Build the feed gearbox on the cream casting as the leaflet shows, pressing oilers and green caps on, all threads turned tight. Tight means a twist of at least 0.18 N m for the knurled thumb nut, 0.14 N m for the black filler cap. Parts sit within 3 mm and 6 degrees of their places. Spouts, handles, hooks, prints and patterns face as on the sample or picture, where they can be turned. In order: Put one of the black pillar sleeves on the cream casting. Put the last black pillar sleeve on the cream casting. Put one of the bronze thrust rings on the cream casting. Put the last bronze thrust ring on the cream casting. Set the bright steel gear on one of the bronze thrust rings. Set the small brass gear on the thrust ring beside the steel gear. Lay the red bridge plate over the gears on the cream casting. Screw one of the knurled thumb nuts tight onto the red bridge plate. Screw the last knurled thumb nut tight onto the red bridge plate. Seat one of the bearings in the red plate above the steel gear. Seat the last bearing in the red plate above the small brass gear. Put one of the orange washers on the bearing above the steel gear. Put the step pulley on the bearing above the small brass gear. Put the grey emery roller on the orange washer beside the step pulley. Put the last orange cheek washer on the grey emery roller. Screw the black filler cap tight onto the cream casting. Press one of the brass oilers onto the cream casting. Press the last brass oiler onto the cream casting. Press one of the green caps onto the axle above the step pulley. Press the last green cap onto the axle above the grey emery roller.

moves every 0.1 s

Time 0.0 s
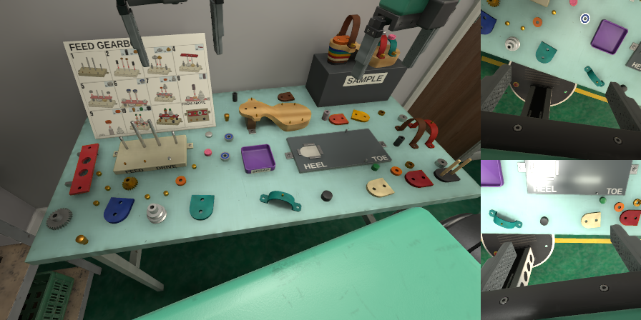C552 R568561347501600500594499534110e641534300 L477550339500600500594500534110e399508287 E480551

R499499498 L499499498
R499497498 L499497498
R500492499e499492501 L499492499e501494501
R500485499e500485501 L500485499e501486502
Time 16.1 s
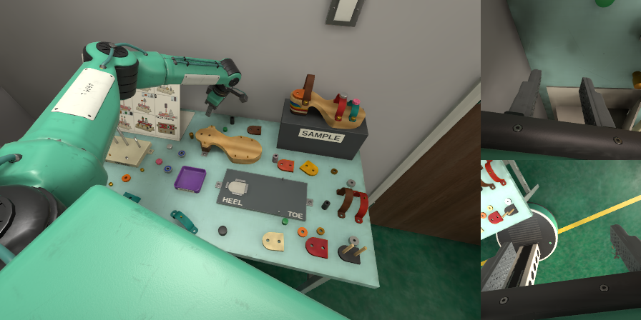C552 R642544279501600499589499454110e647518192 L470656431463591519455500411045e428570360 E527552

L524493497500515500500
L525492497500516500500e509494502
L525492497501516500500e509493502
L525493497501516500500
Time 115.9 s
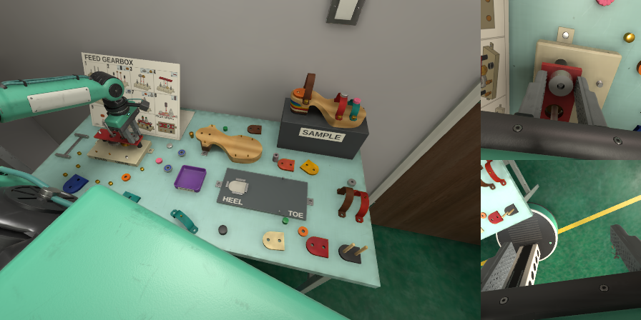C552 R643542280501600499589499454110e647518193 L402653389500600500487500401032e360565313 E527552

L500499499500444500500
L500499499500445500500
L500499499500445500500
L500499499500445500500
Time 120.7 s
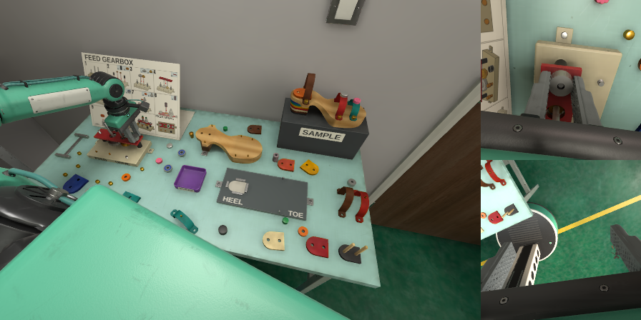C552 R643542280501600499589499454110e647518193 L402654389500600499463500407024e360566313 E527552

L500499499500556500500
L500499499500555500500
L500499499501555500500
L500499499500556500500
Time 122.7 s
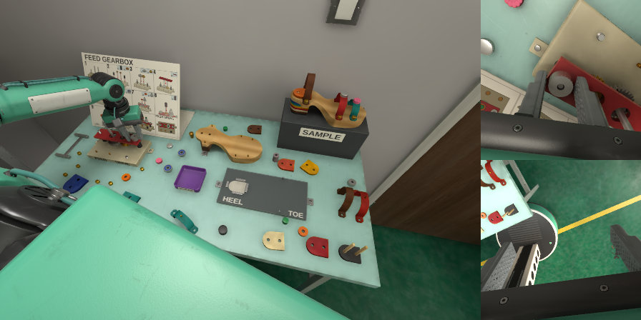C552 R643542280501600499589499454110e647518193 L402654389500600500404500471032e360566313 E527552

L500498499500444500500
L500499499500444500500
L500500499500445500500
L500499499500445500500
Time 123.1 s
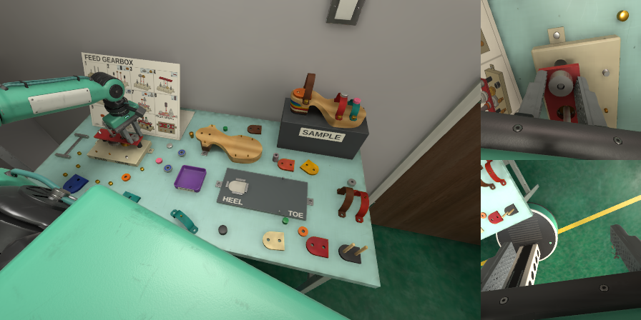C552 R643542280501600499589499454110e647518193 L402654389500600500448500415032e360566313 E527552

L500499499500444500500
L500499499500444500500
L500499498500444500500
L500498499501444500500
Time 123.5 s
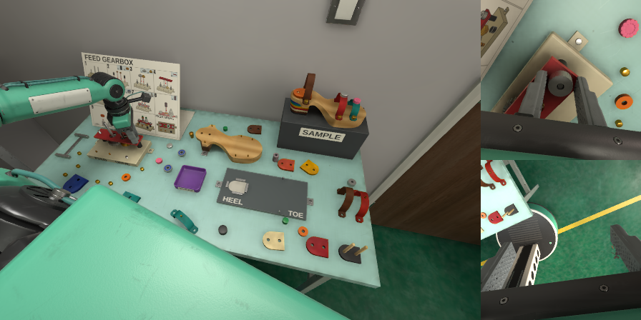C552 R643542280501600499589499454110e647518193 L402654389500600500539500408032e360566313 E527552

L500498499501445500500
L500499499500445499500
L500499499500444499500
L500499499500445500500
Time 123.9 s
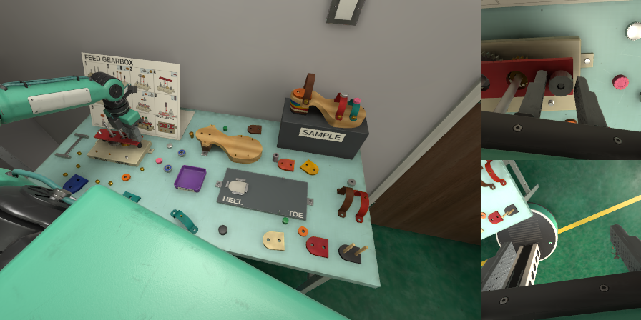C552 R643542280501600499589499454110e647518193 L402654389500600500590500457032e360566313 E527552

L500499498500445500500
L500499498500444500500
L500499499500444500500
L500499499500445500500
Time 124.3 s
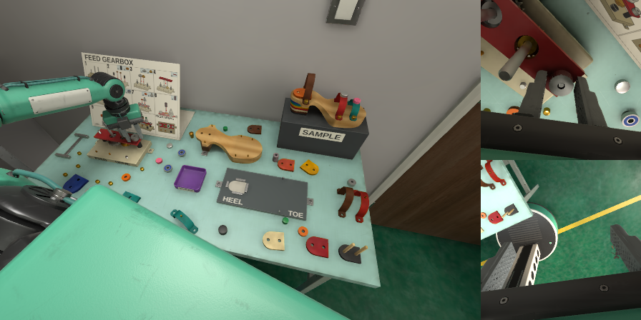C552 R643542280501600499589499454110e647518193 L402654389500600499588501547032e360566313 E527552

L500499499500445500500
L500499499501444500500
L500499499501444500500
L500498499500445500500
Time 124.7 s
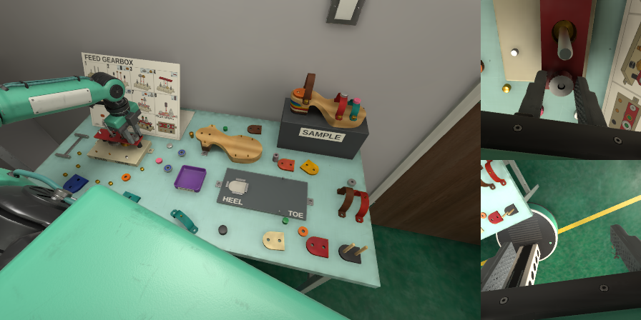C552 R643542280501600499589499454110e647518193 L402654389500600500525501597032e360566313 E527552

L500498499500445499500
L500499499501445500500
L500499499500445500500
L500499499500448500500
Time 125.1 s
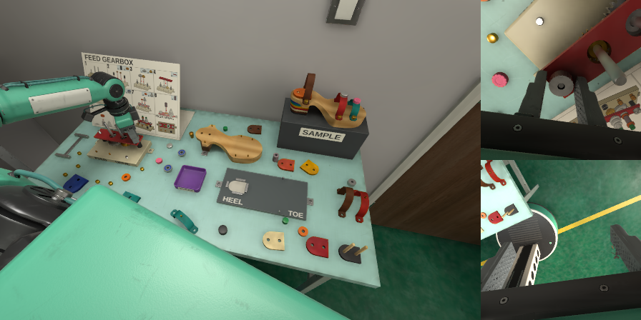C552 R643542280501600499589499454110e647518193 L402654389500600499454501589032e360566313 E527552

L500499499500467500500
hold
hold
L500499499501500500482
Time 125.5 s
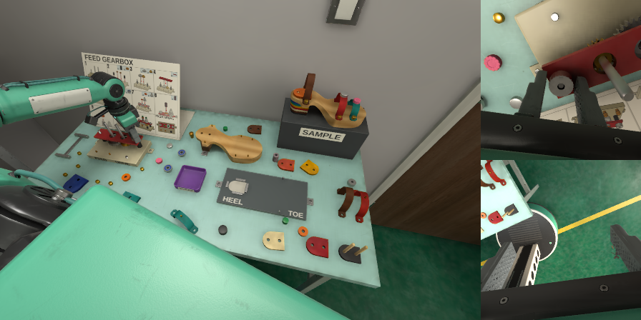C552 R643542280501600499589499454110e647518193 L402654389500600499431501572032e360567313 E527552

hold
hold
hold
L500499498500504500500
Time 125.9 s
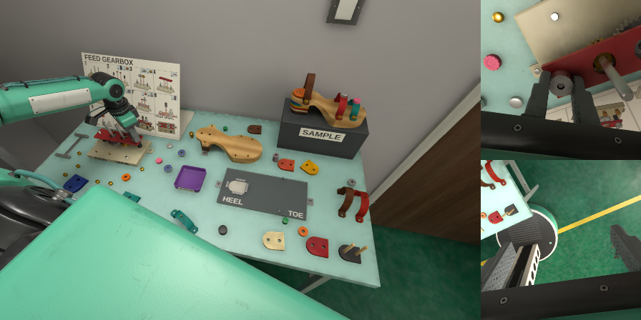C552 R643542280501600499589499454110e647518193 L402654389500600500431500572024e360566313 E527552

L500499498500523500500
L500499498500544500500
L500499498500554500500
L500499498500555500500
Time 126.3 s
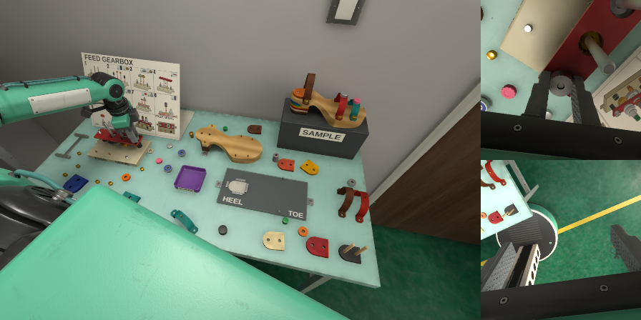C552 R643542280501600499589499454110e647518193 L402654389500600500488500599024e360566313 E527552

L500499499500556500500
L500499499500555500500
L500499499500555500500
L500499499500556500500
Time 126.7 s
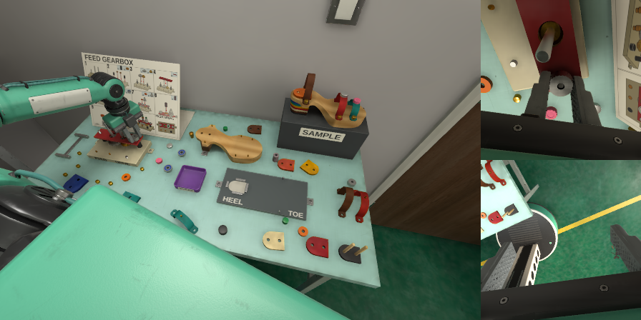C552 R643542280501600499589499454110e647518193 L402654389500600499557500582024e360566313 E527552

L500499499500555500500
L500499499500556500500
L500499499500556500500
L500499499501555500500
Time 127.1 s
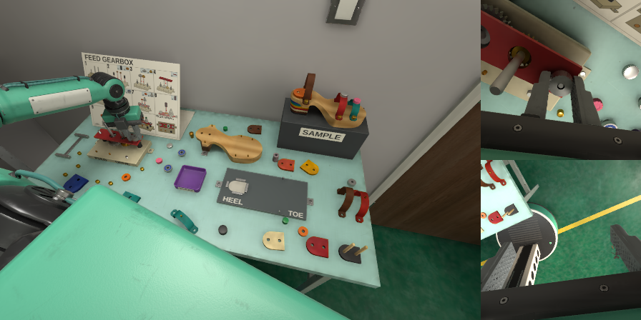C552 R643542280501600499589499454110e647518193 L402654389500600500600500502024e360567313 E527552

L500499499501555500500
L500499499500556500500
L500499499500556500500
L500499499501555500500
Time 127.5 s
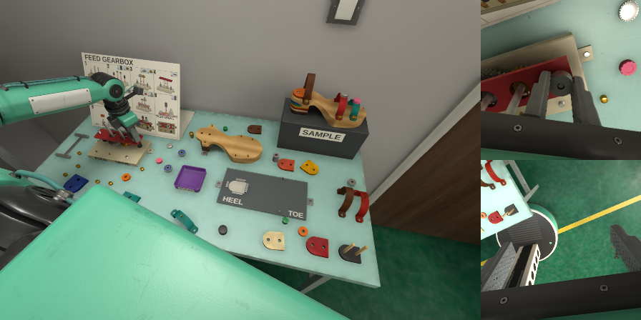C552 R643542280501600499589499454110e647518193 L402654389500600500569499428024e360566313 E527552

L500499499501555500500
L500499499500556500500
L500499499500556500500
L500499499501556500500
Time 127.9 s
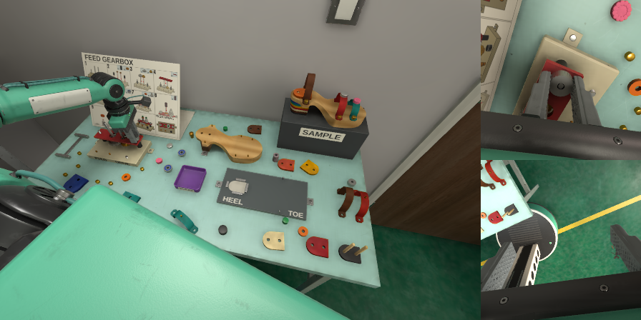C552 R643542280501600499589499454110e647518193 L402654389500600500493500400024e360567313 E527552

L500499499501556500500
L500499499500556500500
L500499499500555500500
L500499498501555500500
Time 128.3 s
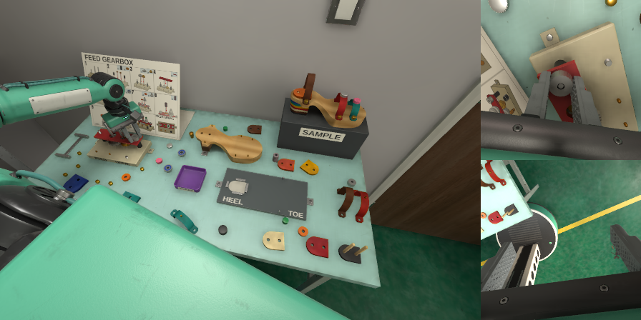C552 R643542280501600499589499454110e647518193 L402654389500600500422500438024e360567313 E527552

L500499498500556500500
L500499498500556500500
L500499498500556500500
L500499498500552500500
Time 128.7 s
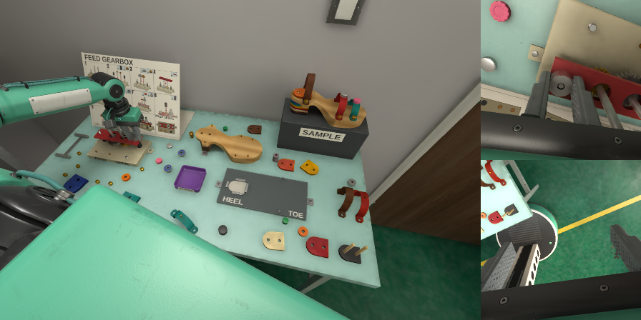C552 R643542280501600499589499454110e647518193 L402654389500600499401500516024e360567313 E527552

L500499498500532500500
L500499498500512500500
hold
hold
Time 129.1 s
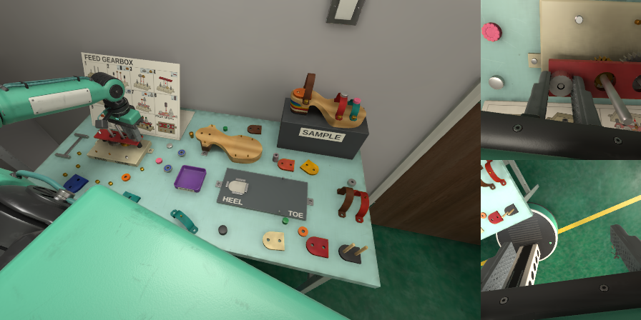C552 R643542280501600499589499454110e647518193 L402654389500600499406500535024e360567312 E527552

L500499498500499500510
L500499498500499500508
hold
hold
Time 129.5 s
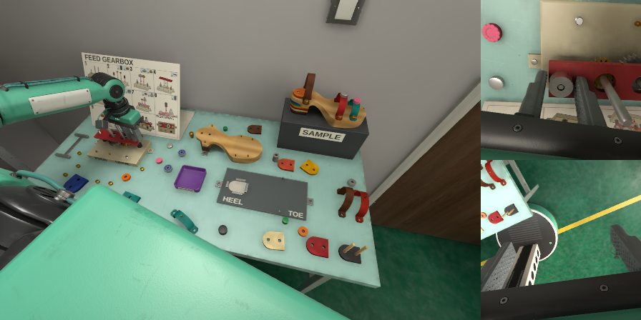C552 R643542280501600499589499454110e647518193 L402654389500600499406500535032e360567313 E527552

L500499500500496500500
L500499500500477500500
L500498499501456500500
L500498498501446500500
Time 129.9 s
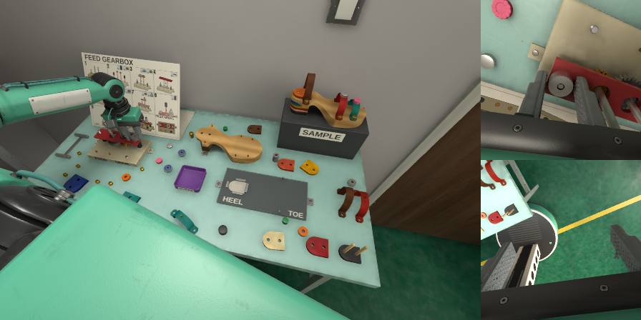C552 R643542280501600499589499454110e647518193 L402654389500600500400500502032e360567313 E527552

L500498499500445500500
L500499499500445500500
L500500499500444500500
L500499499500444500500
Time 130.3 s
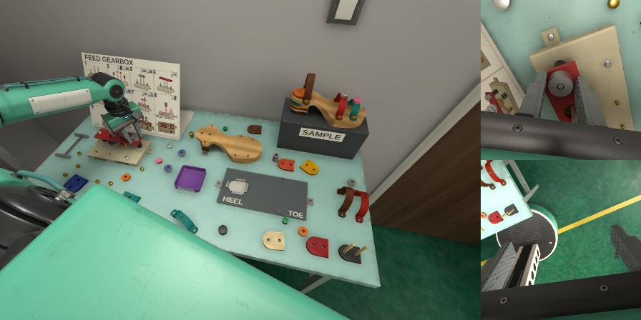C552 R643542280501600499589499454110e647518193 L402654389500600500431500427032e360567313 E527552

L500499499500444500500
L500499499500445500500
L500499499500445500500
L500499499501444500500
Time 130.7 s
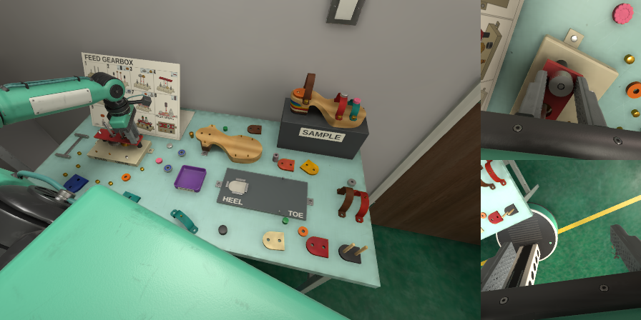C552 R643542280501600499589499454110e647518193 L402654389500600500518500402032e360567313 E527552

L500499498501444500500
L499499498500444500500
L500498499500445499500
L500499499500445499500
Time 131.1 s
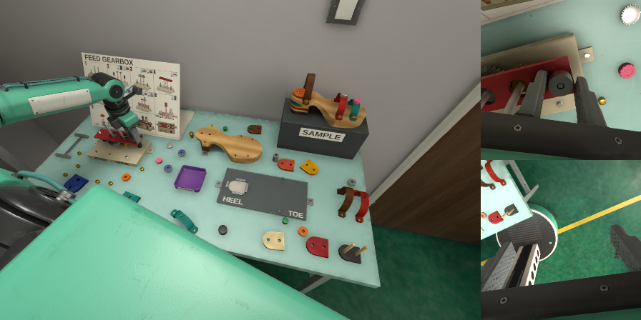C552 R643542280501600499589499454110e647518193 L402654389500600500585500447032e360566312 E527552

L500499499500445500500
L500499499500444500500
L500498499500444500500
L500498499500444500500
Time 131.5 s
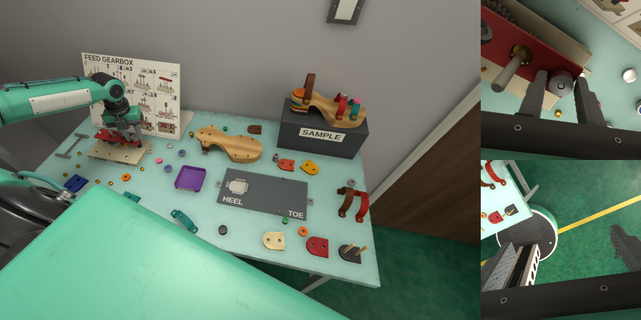C552 R643542280501600499589499454110e647518193 L402654389500600500596500528032e360567313 E527552

L500499499500445500500
L500499499501445500500
L500499499501444500500
L500499499500445500500
